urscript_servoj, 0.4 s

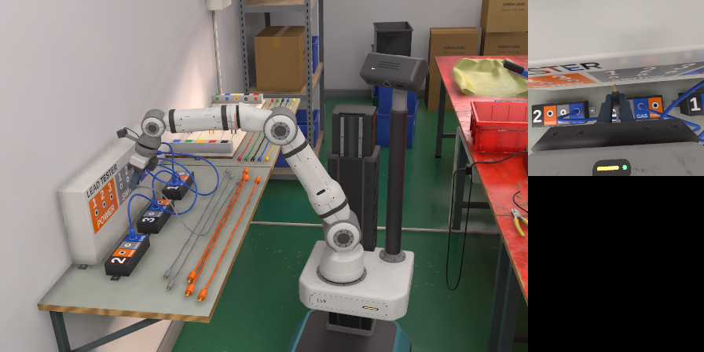R joints 73 22 71 -4 63 10, 236 -622 158, 6 -42 -91, -99 -14 0, 11. Torso joints 228. Base. Camera 1663 315 897, -86 -31 -41, -31 95 -5
servoj([1.2712, 0.3766, 1.2317, -0.0778, 1.1018, 0.1824])
rq_move(228)
set_torso([0.228])
set_base([0.000, 0.000, 0.0000])

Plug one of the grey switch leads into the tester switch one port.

servoj([1.2749, 0.4187, 1.1652, -0.0753, 1.1241, 0.1768])
rq_move(255)
set_base([0.000, 0.000, -0.0003])
